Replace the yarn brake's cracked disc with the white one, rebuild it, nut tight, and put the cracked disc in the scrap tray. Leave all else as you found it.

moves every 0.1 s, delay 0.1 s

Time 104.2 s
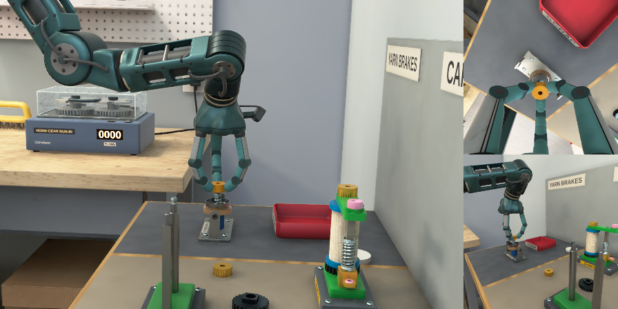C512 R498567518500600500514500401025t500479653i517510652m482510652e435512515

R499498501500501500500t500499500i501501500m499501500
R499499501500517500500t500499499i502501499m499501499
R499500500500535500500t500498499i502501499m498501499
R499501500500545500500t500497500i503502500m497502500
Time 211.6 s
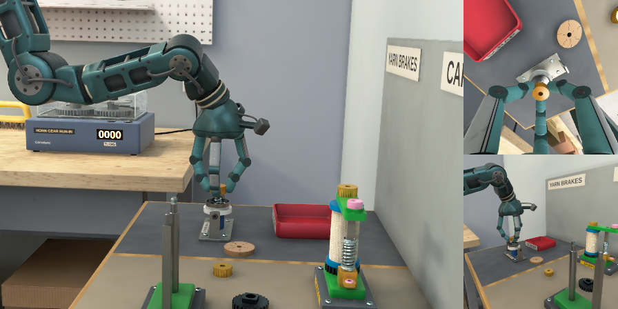C512 R497568518500600500403500475026t500478653i519511652m482510652e416523522

R500500500500511500500t500498500i502501500m498501500
R499500499500481501500t500498500i502501500m498501500
R500500499500457501500t500498500i502501500m498501500
R500500500500445500500
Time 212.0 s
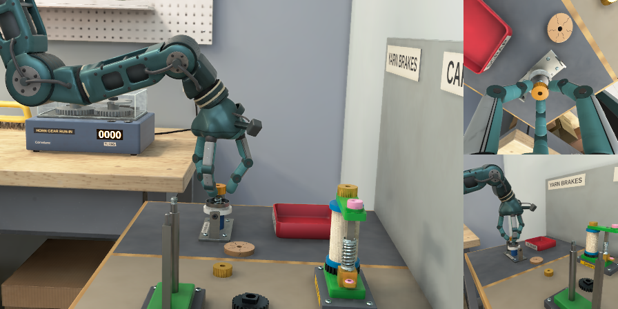C512 R497568518499600500409499460032t500475653i521512652m480511652e417522521

R501500500500443500500
R501500500500442500500m499501500
R501500500501442500500t500503500i498499501m501499501
R501499500501443500500t500506500i496498501m503498501
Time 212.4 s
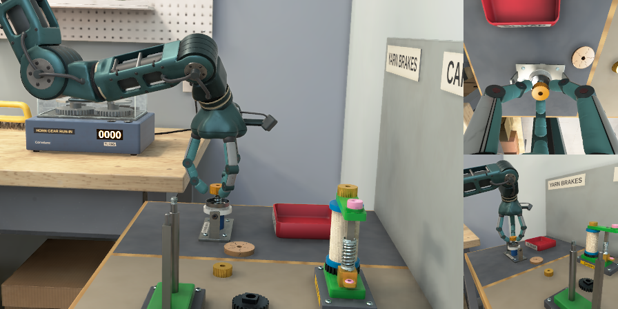C512 R497569518500600499467499406033t500475653i522513652m479512652e427517517

R501499500501447500500i496498500
R500499500500465500500t500503500i495497500m505497500
R499500500500490500500t500502499i498499499m502499499
R499500500500521500500t500507497i492495496m508496496
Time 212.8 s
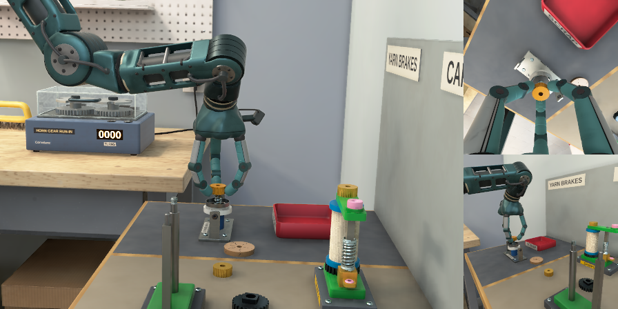C512 R497568518501600500516500401027t500478653i519511653m481511653e435513515

R499500500500544500500t500512495i486492493m514492493
R499500500500555500500t500515493i482490490m518490490
R499500500500557500500
R499500500500558500500
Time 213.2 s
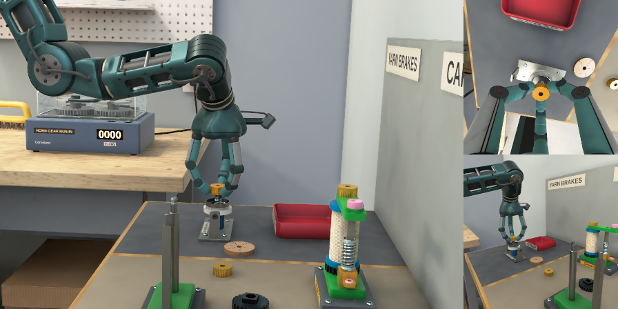C512 R497569518500600500450500413024t500480652i518510652m483510652e425519517

R499500500500558500500
R499500500500558499500
R499499500499554499500
R499499500499535499500
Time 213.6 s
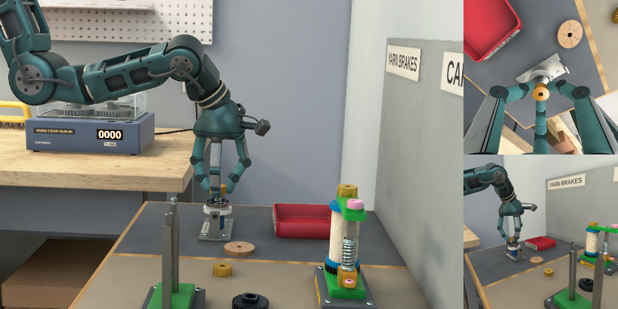C512 R497569518500600500403500475024t500480652i518510652m483510652e416523522

hold
R499499500500503499500
hold
hold
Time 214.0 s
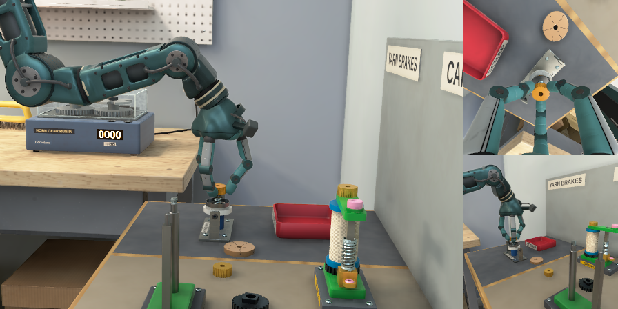C512 R497569518501600500401501487024t500480652i518510652m483510652e415523523

Rt500510496i488492494m512493494
R499499500500501501500t500504498i496497498m504497498
R499499500500502501500t500499500i501500500m499500500
R499499500500499500500t500499500i501501500m499501500
R499500500500483500500t500498500i501501500m499501500
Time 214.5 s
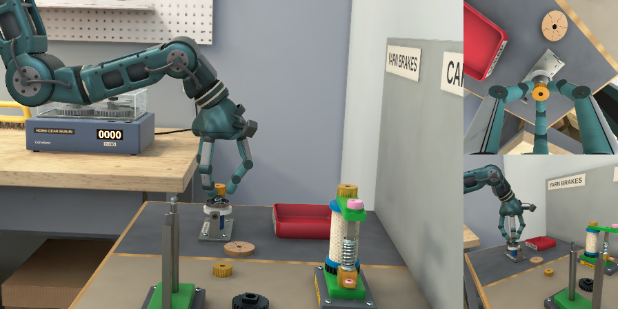C512 R497568518500600500401500488028t500478653i519511653m481511653e415523523

R499500499500465500500t500498500i502501500m498501500
R500500499500456500500t500497500i503502500m497502500
R501500500500454500500t500497499
R501499500500454500500t500498499
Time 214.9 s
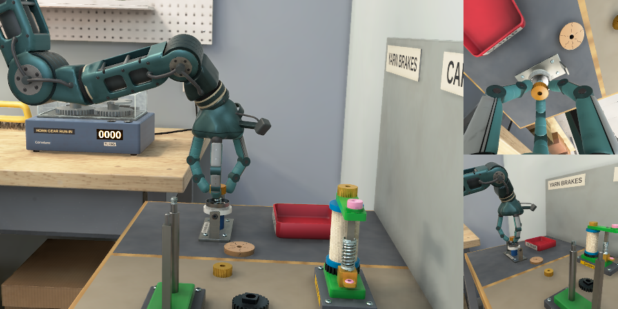C512 R497569518500600499422499438034t500474653i522513653m479512653e419521520

R501499500500454500500t500500499
R501500500501453500500t500501500
R501500500501453500500t500502501i497498500m503498500
R500500499500454500500t500504501i495497500m505497500
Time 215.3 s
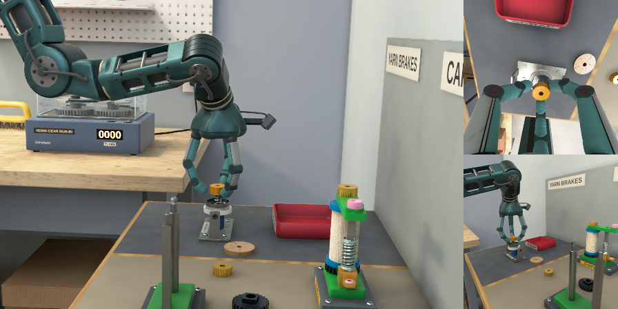C512 R497569518500600500477500403034t500474652i522513653m478512653e429517516

R500499499500457500500t500505500
R500499500500473500500t500506500i495497500m505497500
Rt500501500i500500499m505497500
R500500501t500506497i492496496m507496496
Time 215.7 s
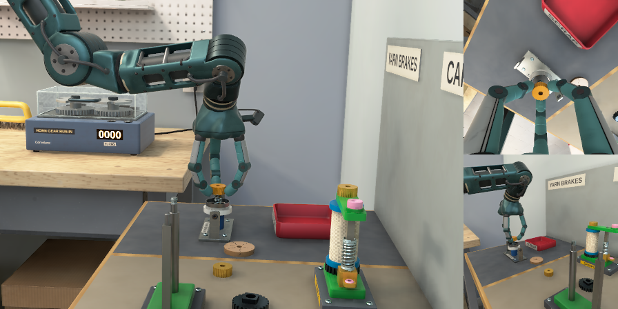C512 R497568518501600500517500401027t500478653i519511654m482510654e435513515

R500500501500504500500t500515493i481489489m518489489
R500500501500519500500t500519491i476486486m522487485
R500500500500535500500t500519491i475486485m523487485
R500499500500544500500t500517492i477487487m521488487
